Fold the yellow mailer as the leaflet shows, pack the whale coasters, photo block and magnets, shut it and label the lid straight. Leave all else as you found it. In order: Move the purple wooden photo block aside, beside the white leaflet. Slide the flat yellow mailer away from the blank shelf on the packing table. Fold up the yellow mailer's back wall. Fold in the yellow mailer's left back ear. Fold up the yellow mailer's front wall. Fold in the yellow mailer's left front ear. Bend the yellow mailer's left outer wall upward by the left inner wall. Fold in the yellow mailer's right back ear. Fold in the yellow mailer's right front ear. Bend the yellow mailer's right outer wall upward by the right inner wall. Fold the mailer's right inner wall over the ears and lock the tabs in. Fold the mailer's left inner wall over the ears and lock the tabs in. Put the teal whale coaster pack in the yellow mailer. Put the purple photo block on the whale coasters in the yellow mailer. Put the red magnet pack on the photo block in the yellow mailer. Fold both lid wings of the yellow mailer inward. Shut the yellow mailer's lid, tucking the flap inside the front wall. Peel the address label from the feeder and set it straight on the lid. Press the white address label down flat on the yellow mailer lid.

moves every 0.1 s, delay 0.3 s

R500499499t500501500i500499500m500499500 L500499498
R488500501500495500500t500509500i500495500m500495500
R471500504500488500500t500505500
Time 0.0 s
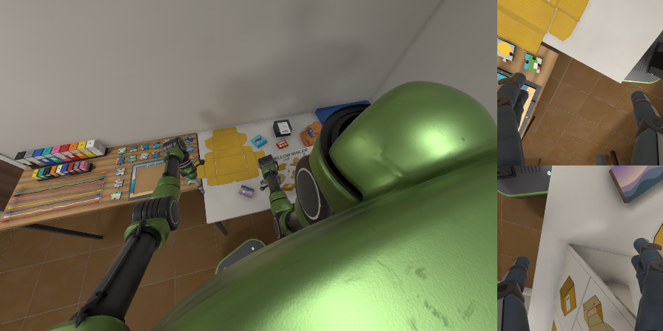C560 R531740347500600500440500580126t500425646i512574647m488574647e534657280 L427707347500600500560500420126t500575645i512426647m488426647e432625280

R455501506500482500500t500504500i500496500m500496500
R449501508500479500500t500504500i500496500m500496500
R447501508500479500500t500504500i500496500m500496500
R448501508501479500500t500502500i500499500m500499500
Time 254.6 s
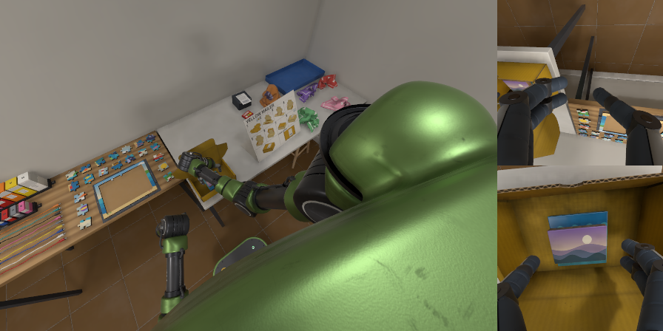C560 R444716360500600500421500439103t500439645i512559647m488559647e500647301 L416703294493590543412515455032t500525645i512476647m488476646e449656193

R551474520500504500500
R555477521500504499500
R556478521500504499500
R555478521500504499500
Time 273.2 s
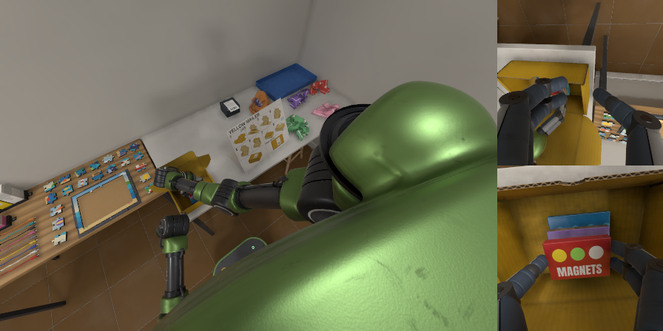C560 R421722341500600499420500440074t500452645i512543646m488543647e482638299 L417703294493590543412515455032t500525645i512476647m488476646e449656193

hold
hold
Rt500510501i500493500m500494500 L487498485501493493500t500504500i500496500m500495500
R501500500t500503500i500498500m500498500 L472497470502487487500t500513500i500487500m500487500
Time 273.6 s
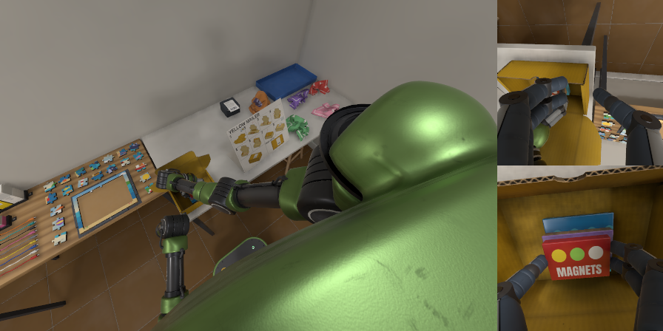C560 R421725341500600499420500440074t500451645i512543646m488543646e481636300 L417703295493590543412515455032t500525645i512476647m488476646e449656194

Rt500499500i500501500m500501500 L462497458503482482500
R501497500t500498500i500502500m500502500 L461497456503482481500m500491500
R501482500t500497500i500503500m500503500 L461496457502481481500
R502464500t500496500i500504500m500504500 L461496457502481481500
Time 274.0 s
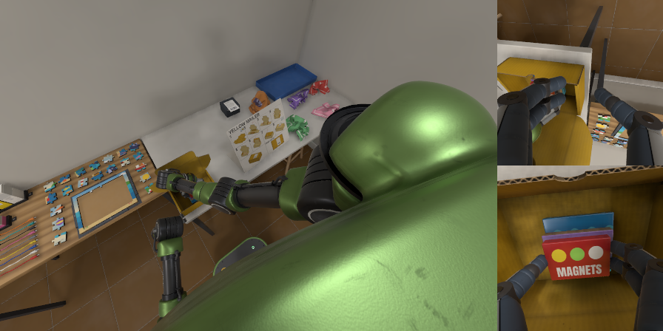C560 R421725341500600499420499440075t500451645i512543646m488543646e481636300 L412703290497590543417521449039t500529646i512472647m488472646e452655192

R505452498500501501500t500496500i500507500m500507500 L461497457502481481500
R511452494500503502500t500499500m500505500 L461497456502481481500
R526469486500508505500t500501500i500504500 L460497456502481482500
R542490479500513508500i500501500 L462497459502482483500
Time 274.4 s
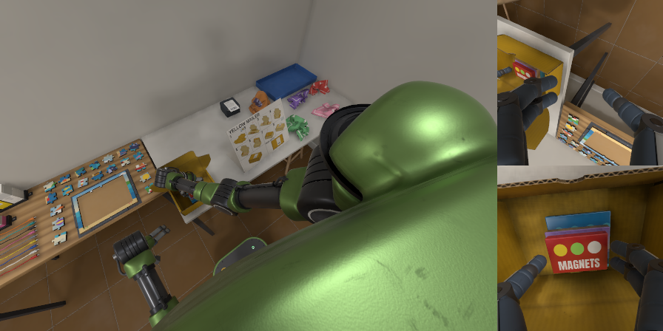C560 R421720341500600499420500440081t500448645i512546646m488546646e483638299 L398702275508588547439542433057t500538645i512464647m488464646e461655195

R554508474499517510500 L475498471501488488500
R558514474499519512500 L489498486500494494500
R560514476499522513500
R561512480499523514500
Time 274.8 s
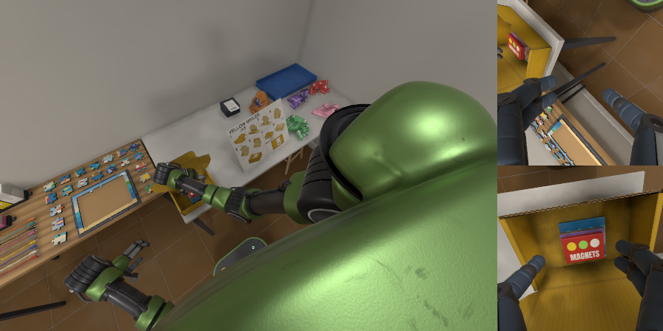C560 R428708337494600500416495447087t500447645i512551646m488551646e496647294 L384701259517583553467556424057t500538645i512463647m488464646e458657206

R562509483499525514500 L501499500
R562505486499527515500
R562499488499530515500
R560492491499531516500
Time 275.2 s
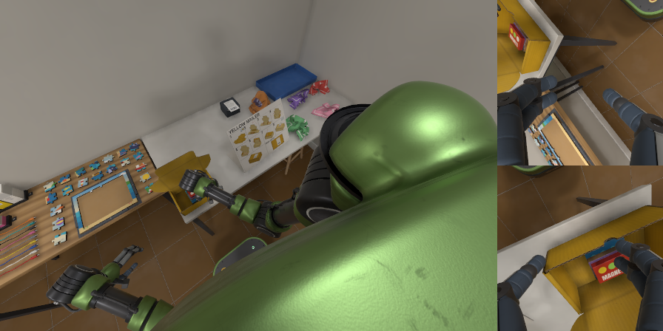C560 R448713329478598503407480470087t500447645i512551646m488551646e521656284 L381700256519582555474558423057t500538645i512463647m488464646e455657208

R556484496499532516500
R549478503499532516500
R540471513498532515500
R532469519498530514500
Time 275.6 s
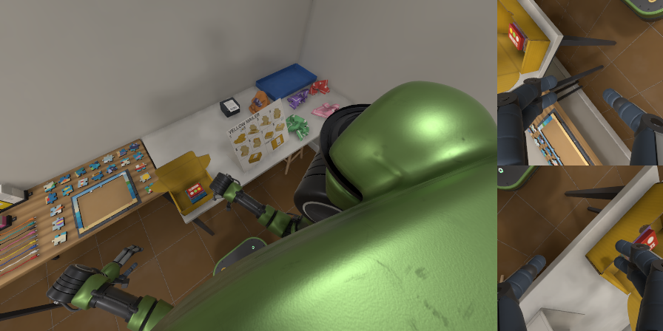C560 R470713325463592512408462504087t500447645i512551646m488551646e545657270 L381700256518582554474557422057t500538645i512463647m488464646e454657208

R519477516499521510500
R509489509
hold
hold
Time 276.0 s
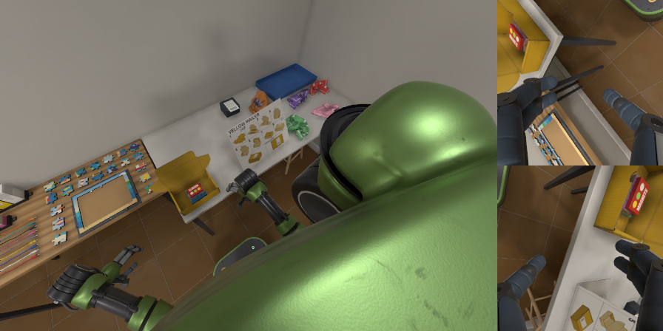C560 R485704329453584527426446539087t500447645i512551646m488551646e553653255 L380700256518582554474557422057t500538645i512463647m488464646e454657208

hold
hold
hold
hold
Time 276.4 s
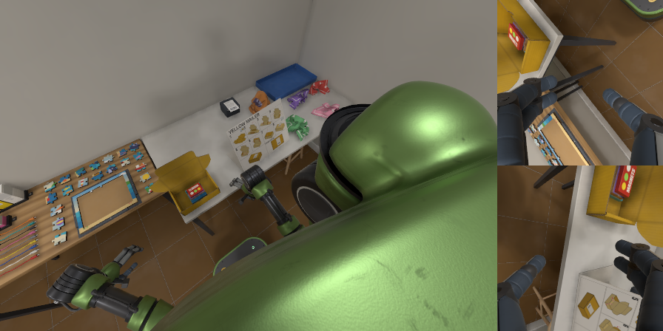C560 R487701332452582531432443545087t500447645i512551646m488551646e553653253 L381700256518582554474557422057t500538645i512463647m488464646e454657208

R501501500
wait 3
R500499499
R500494499e500495500 L501495499e500495500
R500486499e500487500 L501487499e500487500
R501478500e500479500 L501477499e500479500
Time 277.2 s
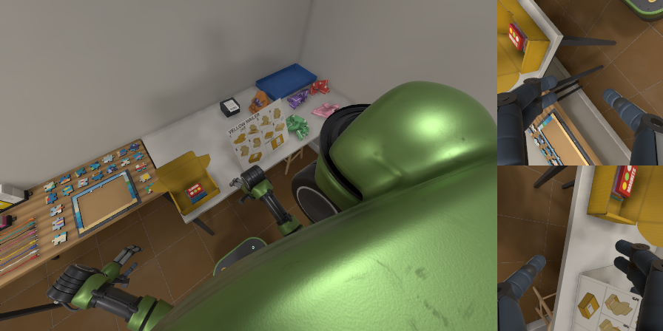C560 R487701332452582531432443545087t500447645i512551646m488551646e553653253 L381700256518582554474557422057t500538645i512463647m488464646e454657208

R501472500e500475500 L501471500e499475500
R501470500e500474500 L501469500e499474500
R500471499e500474500 L500471500e499474500
R500474499e500474500 L500475499e500474500
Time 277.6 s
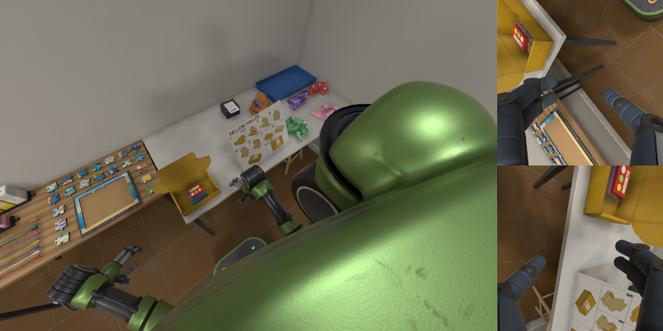C560 R487701332452582531432443545087t500447645i512551646m488551646e553654253 L381700256518582554474557422057t500538645i512463647m488464646e454658208

R501481499e500475500 L500481499e501475500
R501490499
hold
hold
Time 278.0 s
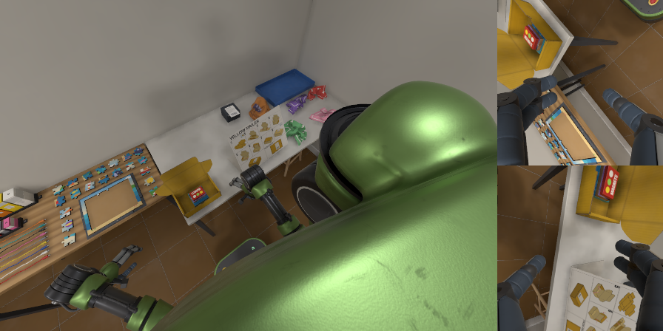C560 R487700332452582531432443545087t500447645i512551646m488551646e553654253 L380699256518582554474557422057t500538645i512463647m488464646e454658208

hold
hold
R491500511495506504500t500506500i500494500m500495500 L500501516505490495500
R482501523489511507500t500513500i500487500m500488500 L500502533510480490500
R475502532485515510500t500513500m500488500 L500504545512473485500
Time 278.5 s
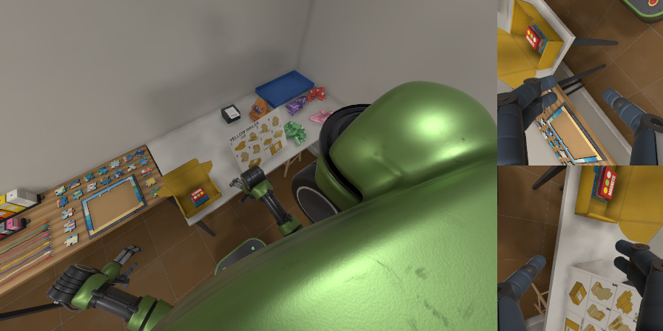C560 R487701331452582531432443545087t500447645i512551646m488551646e553652253 L381701256518582554474557422057t500538645i512463647m488464646e454657208

R474502533484515510500t500503500i500498500m500498500 L500504548512471483500
R475502532484515510500t500506500i500496500m500495500 L499503548510471481500
R476502531484515509500t500502500i500499500m500499500 L500503547508472480500
R476502531484516509500t500507500i500495500m500495500 L500502546505473479500
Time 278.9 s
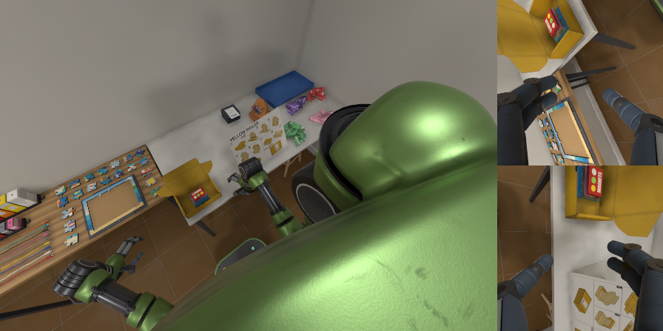C560 R481702339449582527444444561065t500458645i512541646m488541646e546655260 L380701268514573567500567426057t500538645i512463647m488464646e452657209

R476502530484516509500t500502500i500497500m500497500 L501502545503474477500
R475502531484515509500t500504500i500497500m500497500 L500502545501474476500
R475502531483515508500t500499500i500499500m500499500 L500502545499475475500
R476502531483515508500 L499502545497476474500
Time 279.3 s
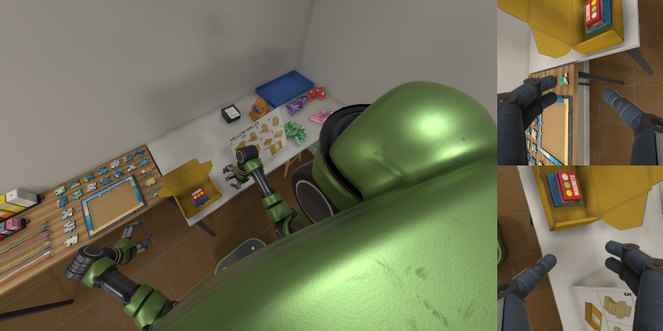C560 R471703350445580521463454581059t500462645i512539646m488539647e536657274 L380703285505565576541568439057t500538645i512463647m488464646e446657211

R476501530482515508500 L499502544495478473500
R476501530482514508500 L499502543493479472500
R476501530482514508500 L499501542491481472500
R476502529482514507500 L499501542490482472500
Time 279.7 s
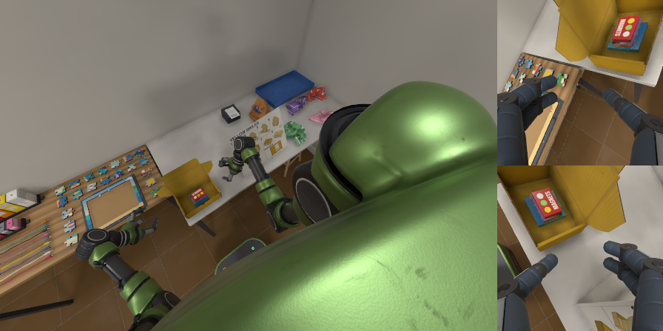C560 R462704361440579515484470594057t500463645i512537646m488537647e529656289 L379704302502565576576548457057t500538645i512463647m488464646e438657217

R478502527483513507500 L499500540489484473500
R485501519488509505500 L500500527492489481500
L500499512
hold
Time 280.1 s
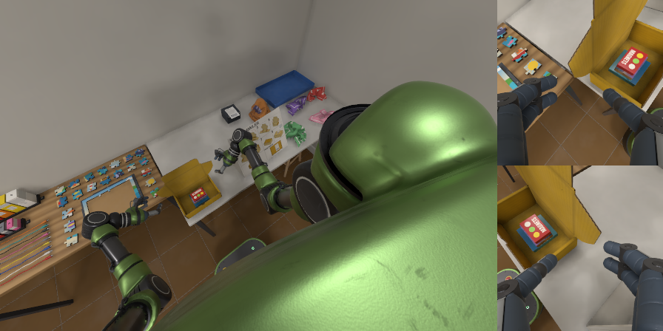C560 R453705372435576508503492600058t500462645i512537646m488537647e524653304 L379705317508572569596514474057t500538645i512463647m488464646e426654227

hold
hold
hold
hold
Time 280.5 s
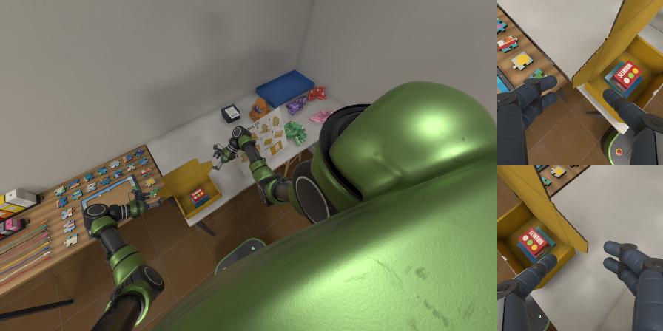C560 R450705375433574506509500600058t500462645i512537646m488537647e522650310 L379705322513574566598500481057t500538645i512463647m488464646e420651233

L499500501
R500499500
L500499500
R500499499 L501499499
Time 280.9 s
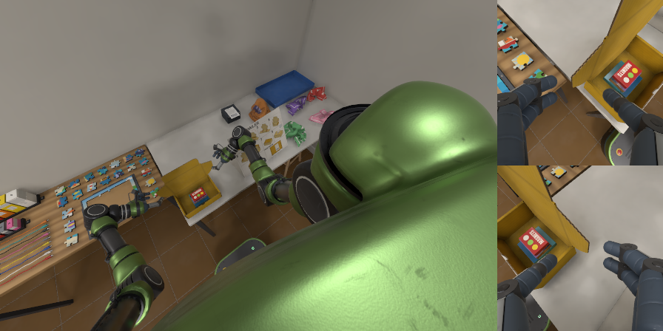C560 R450705376433574506509500600058t500462645i512537646m488537647e522650310 L379705322513574566598500480057t500538645i512463647m488464646e420651233

hold
hold
hold
R495506500500497500500t500505500i500495500m500495500 L501506505500502500500t500495500i500505500m500505500
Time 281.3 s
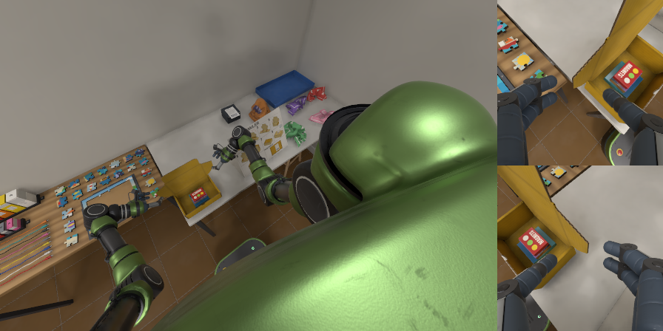C560 R450705376433574506509500600058t500462645i512537646m488537647e522650310 L379705322513574566598500480057t500538645i512463647m488464646e420651234

R489512501501494500500 L502512511501505501500
R485517502501492500500i500495500m500495500 L502517515501507501500t500495500i500505500
R484518503501491500500t500505500i500495500m500495500 L501518516500508501500t500495500i500505500m500505500
R484518503500491500500t500505500i500495500m500495500 L501518515500508500500t500495500i500505500m500505500
R485517502500492500500i500495500m500495500 L502516514500508500500t500495500i500505500
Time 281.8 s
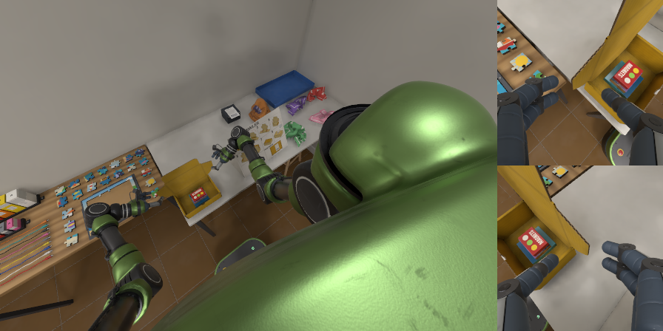C560 R448707376433574504506499600052t500465645i512534647m488534647e520649313 L379707324514574566598501478051t500535645i512466647m488466646e418650236

R492511500500495500500t500505500i500495500m500495500 L503511508t500495500i500505500m500505500
R498504497t500505500i500495500m500495500 L504504501t500495500i500505500m500505500
R503499495501500500500i500495500m500495500 L504500496500499501500t500495500i500505500
R504498495501501500500t500504500i500495500m500495500 L504498495t500495500i500505500m500504500
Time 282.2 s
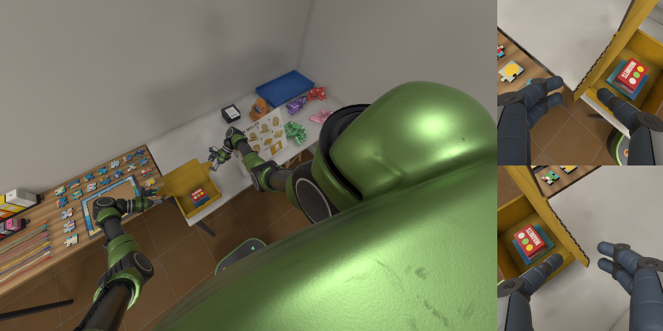C560 R442714377432574497495499600041t500470645i512529647m488529647e514642322 L380714330521574565595501468041t500529646i512471647m488471646e412644243

R503499495t500504500i500495500m500495500 L503499495500498500500t500495500i500505500m500504500
R503499496500502500500t500504500i500495500m500495500 L503499496t500495500i500505500m500504500
R502500495t500504500i500495500m500495500 L503500496501498500500t500495500i500505500m500504500
R503500495500502501500t500504500i500495500m500495500 L504500496t500495500i500505500m500505500
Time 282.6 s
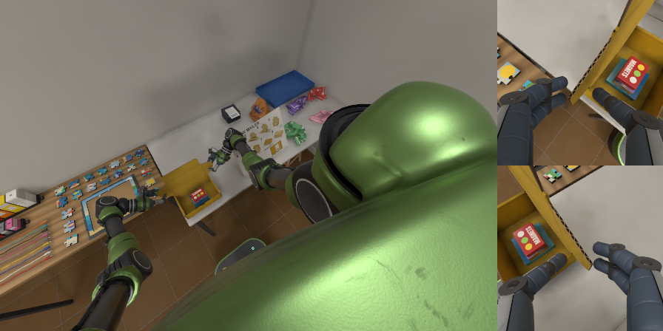C560 R442715376432574497493498600031t500475645i512523647m488523647e514642322 L381715330521574564594502467030t500523645i512477647m488476646e412644244

R503499494501502501500t500504500i500495500m500501500 L505500495501498501500t500495500i500505500
R504499493501502501500t500504500i500495500m500501500 L505499495t500495500i500505500m500499500
R503499493501502501500t500504500i500495500 L506499495501498501500t500495500i500505500
R503499493501502501500t500504500i500495500 L506499495501498500500t500495500i500505500
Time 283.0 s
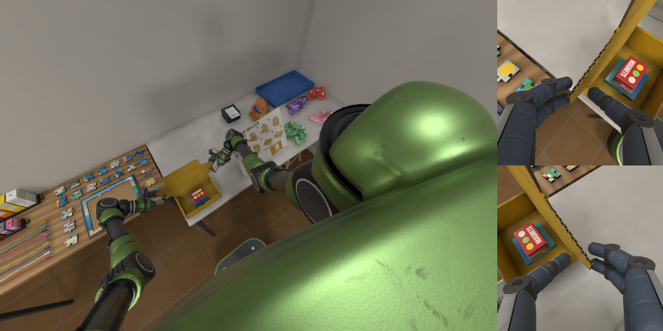C560 R443715375432574498495498600021t500480645i512518647m488519647e515644320 L382715329520573565595502469019t500518645i512483647m488480647e414646241

R502500492501503501500t500504500i500495500 L507500495501497500500t500495500i500505500
R502500491501504501500t500504500i500495500 L508500495501496500500t500495500i500506500
R502501490501505501500t500504500i500495500 L509500495501495501500t500495500i500506500
R502500489501506501500t500504500i500495500 L510499495501495501500t500498499i500502499m500502499
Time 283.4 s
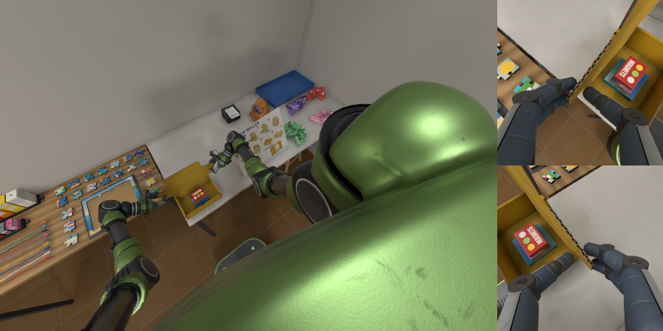C560 R443715373431573501498497600014t500485645i512512647m488520647e517647316 L383715328517573566596503471011t500512646i512488647m488479647e417648239

R501500488501510501500t500504501i500496500 L511500496502491500500t500493496i500506497m500508498
R499500488500515502500t500504500 L512501497502486500500t500488493i500510494m500513496
R499500488500519502500t500501500m500498499 L512501498502481500500t500487492i500511494m500514495
R498500488500521503500t500507496i500492496m500491497 L513500499503479500500t500486493i500513494m500514495
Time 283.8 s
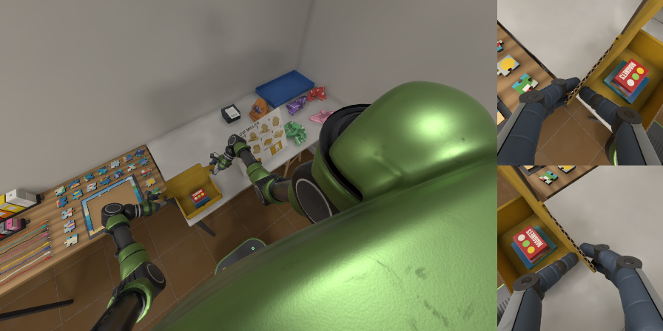C560 R444716370431572505504496600007t500489645i512507647m488520647e519650310 L386715326513573568597504477004t500507646i512492647m488478647e422651235

R498500487501522503500t500514492i500485492m500483494 L513500499503479500500t500485492i500514493m500515495
R497501487501522503500t500519488i500480489m500478491 L513500500504478500500t500484491i500516492m500517494
R496501487502521504500t500517490m500480492 L513501500504478500500i500517491
R495501486502521505500i500479489m500483494 L514502500505478500500i500519491
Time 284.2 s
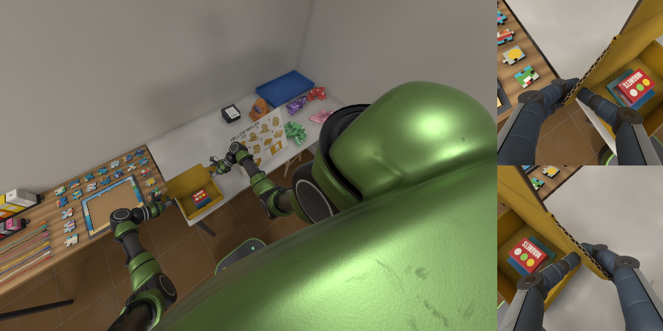C560 R443716367432571520525496597004t500493645i512506647m488521647e524654298 L389716326499571570600504497000t500504643i512493646m488481646e431655227

R495502486502521505500t500514492 L515503501505479501500t500486492i500520490m500514495
R494502486502521505500i500478488m500485495 L515503501505479501500
R493503487501520505500m500486495 L514503503505479500500i500522489m500510496
R491503488501520505500 L513504505505479499500
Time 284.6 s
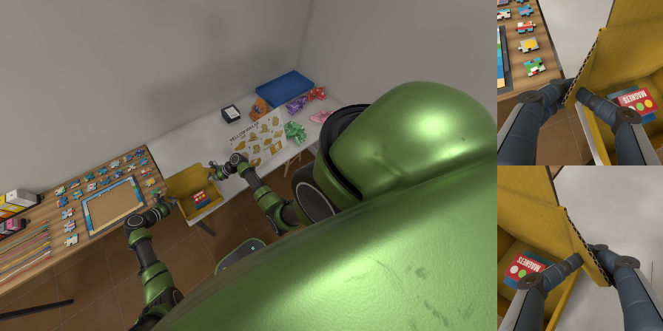C560 R442716364438568539550496587000t500496642i512506647m488516645e530657286 L392716326480568570597504524000t500502642i512491646m488484645e440657218

R490503488500521505500 L513503506505479499500
R489503488500520504500t500514493i500476487 L513503506504480499500
R492502491500513503500 L510502504503486499500i500524488m500507498
Rm500489496
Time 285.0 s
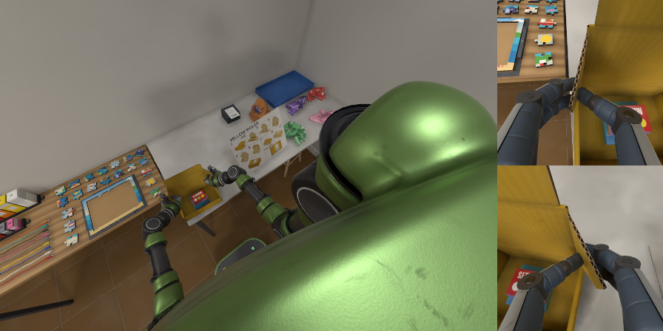C560 R441717361446564555571498571000t500496642i512507647m488515645e535657277 L396717327461564566587502549000t500503642i512490647m488487644e446657211

Ri500474486m500491497
Li500526487m500506498
hold
R497501499500498499500 L501501500500503500500
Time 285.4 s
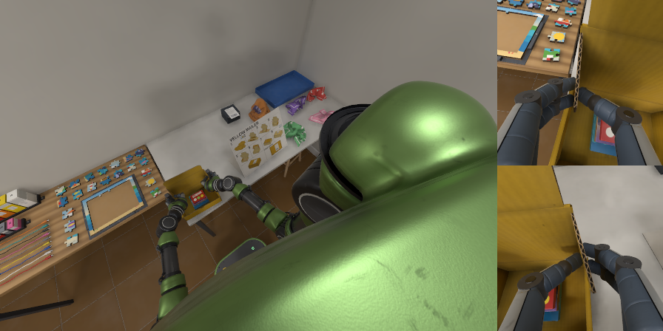C560 R439717358455562565583501556000t500496643i512508647m488513645e537657274 L399717328449562560576499565000t500503643i512489647m488488644e447657208

R499500502499492498500 L498501499498509500500
R502499506499485496500t500513493i500473485 L495500497497516501500
R503498510498479494500 L492499496495521501500
R504497511499477494500 L491499496495523500500
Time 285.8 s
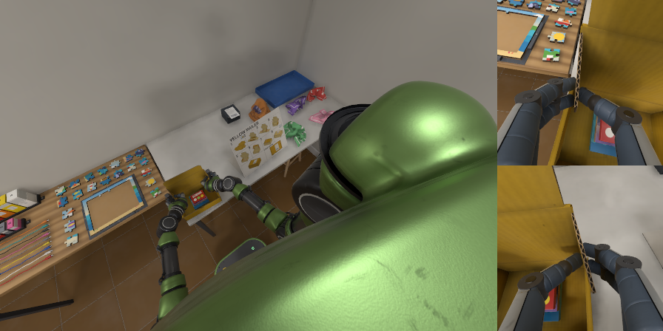C560 R439717358455562565583501556000t500496643i512508647m488513645e537657274 L399717328450561561576499565000t500503643i512489647m488488644e447657208

R503497511500477495500 L491499496495524500500
R502498510501477497500 L491499496496524501500
R501498510501477497500 L490500496497524502500
R501498510501477498500 L489500497497524502500
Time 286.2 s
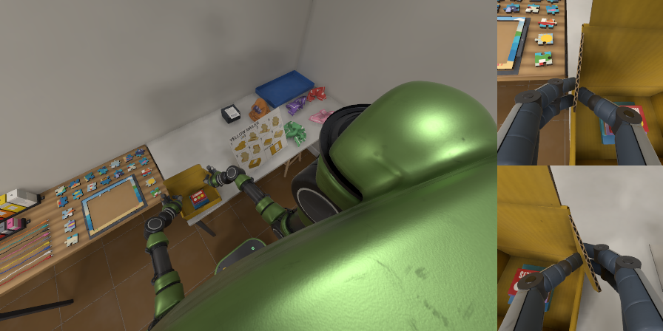C560 R441717361445566552567497574000t500496643i512507647m488514645e534657278 L396717327465564568589502545000t500503643i512489647m488488644e447657211

R501498510502477498500 L489500498497524502500
R500498510502477498500 L489499499497523503500
R499498510502477498500 L488499500498523503500
R500498510501479498500 L489499501498522502500t500486492i500525486m500506498
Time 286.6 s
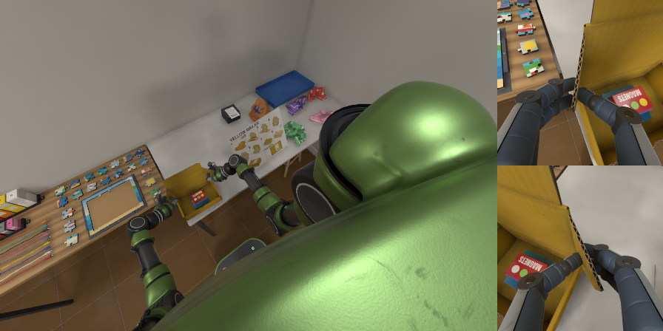C560 R441716364435567536544495590000t500496643i512507647m488514645e529657287 L393716326484566573598505518000t500503643i512490647m488488644e441657217

R500498507501485498500 L492499501498516501500
hold
hold
hold
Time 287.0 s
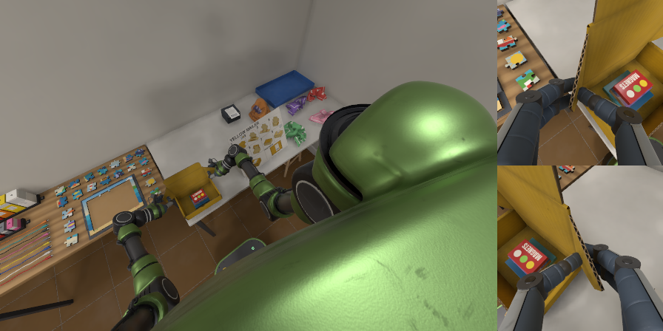C560 R441716367429568519519492598000t500495643i512506647m488513645e524654299 L390716326501568574599508491000t500503643i512491646m488487645e432655226

hold
hold
hold
hold
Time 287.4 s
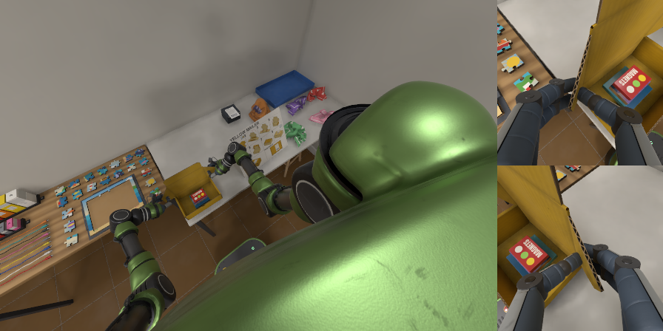C560 R441716367429568516515492599000t500495643i512506647m488513645e522653302 L389716326504568573599508487000t500503643i512491646m488487645e429654228

R501498499
Rt500514493i500474484
hold
hold
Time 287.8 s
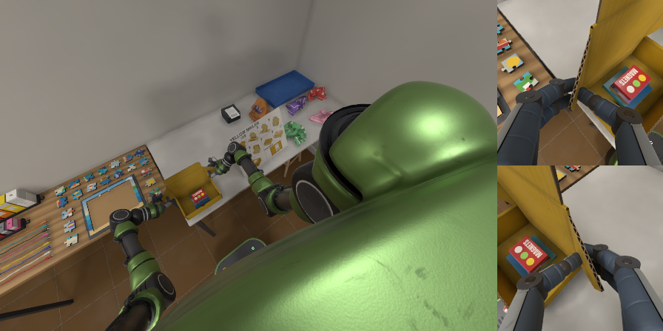C560 R441716367429568516515492599000t500495643i512506647m488513645e522653302 L389716326504568573599508487000t500503643i512491646m488487645e429654228

Rt500511495i500480489m500493497 Lt500486493
Rt500504498i500493497m500498499
Rt500499500i500501500m500501500
Rt500498500i500502500m500502500
Rt500497500i500503500m500503500
Rt500496500i500503499m500504500
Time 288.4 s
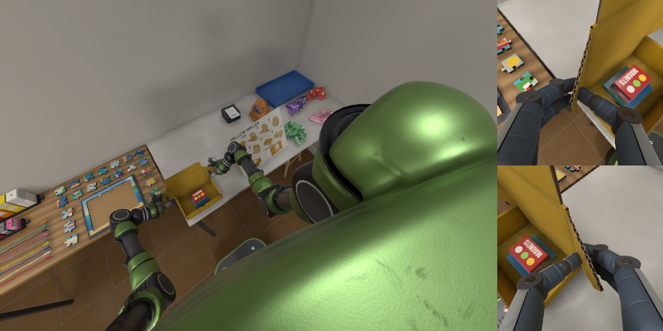C560 R441716367429568516515492599000t500495643i512506647m488514645e522653302 L389716326504568573599508487000t500504643i512491646m488487645e429654229

Rt500488501i500511500m500507501
Ri500510500m500505501
Rt500492501i500507500m500501501
Rm500498500
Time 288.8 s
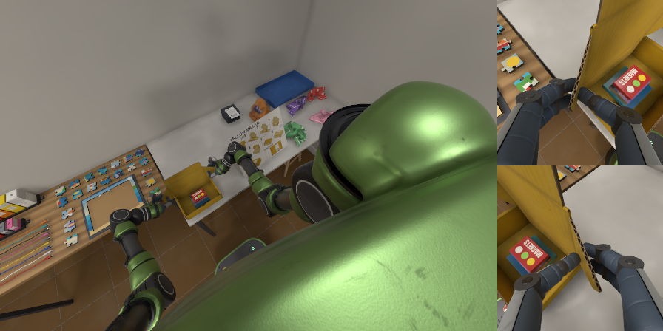C560 R441716367429568516515492599005t500491644i512510647m488517645e522653302 L389716326504568573599508487000t500504643i512491646m488487645e429654229

Rt500498501m500498500
hold
hold
hold
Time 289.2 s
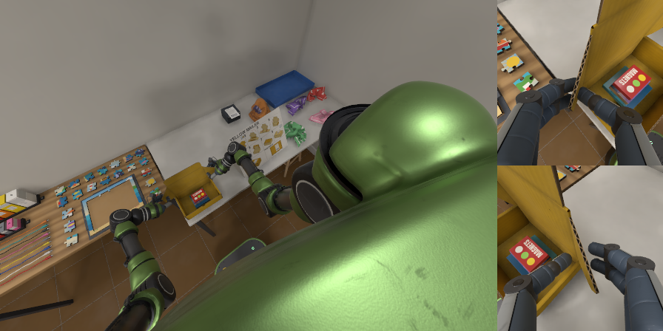C560 R441716367429568516515492599022t500480645i512519647m488519646e522653302 L389716326504568573599508487000t500504643i512491646m488487645e429654229

hold
R501499499
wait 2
R505500500499498500500t500505500i500495500m500496500
R508499501499495499500
R510499502499493499500t500505500i500495500m500496500
R510499502499493498500t500505500i500495500m500495500
R508500501t500505500i500495500
Rt500505500i500495500m500495500 Lt500487493i500525486
